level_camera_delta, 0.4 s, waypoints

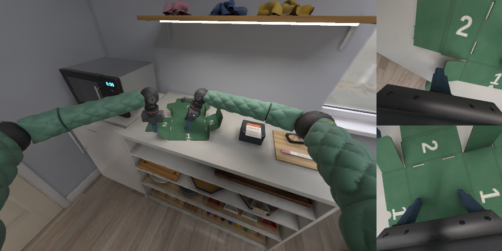R -12 542 713, -43 90 0, 0 0 100, 89. L -185 512 605, 0 100 -1, 100 0 1, 0. Base. Head 0 38. Camera 560, 0 62 78, 100 0 0

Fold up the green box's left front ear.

R499512499500500500501 L550470501501500493501 B500500500 E500501
